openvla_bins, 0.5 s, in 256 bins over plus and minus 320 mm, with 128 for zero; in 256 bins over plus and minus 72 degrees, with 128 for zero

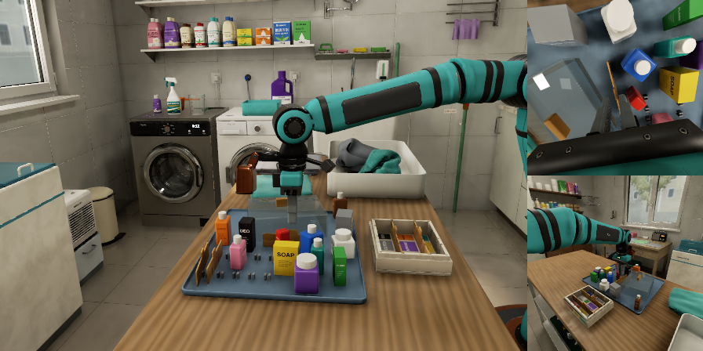R 69 98 997, 3 96 29, -13 30 -95, 15. Base. Camera 1293, -3 -96 -29

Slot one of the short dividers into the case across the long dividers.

128 139 131 128 128 128 35 128 128 128
